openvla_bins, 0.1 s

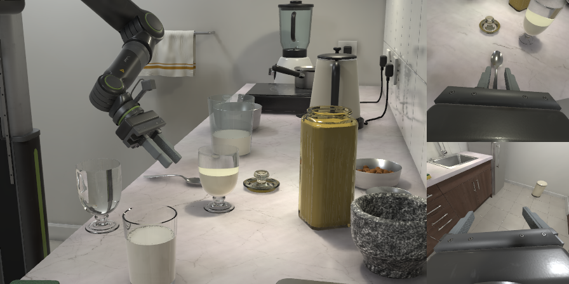R -1019 -48 969, 25 58 -77, -95 -2 -32, 110. L -93 37 1192, 69 71 -17, -44 22 -87, 30. Camera 382, -1 -97 -25

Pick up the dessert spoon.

128 128 128 128 128 128 255 127 134 131 131 126 133 70
